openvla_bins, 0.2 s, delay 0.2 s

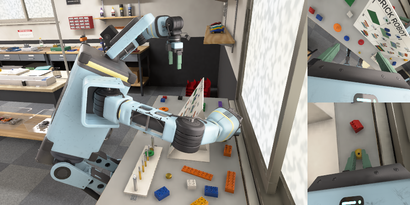R 359 175 1078, 14 50 86, 99 2 -16, 18. L 115 -209 1150, 5 91 41, 29 38 -88, 110. Base. Camera 638, -5 -91 -41

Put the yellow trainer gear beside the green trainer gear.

126 120 114 128 128 128 21 128 128 128 128 128 128 255 128 128 128
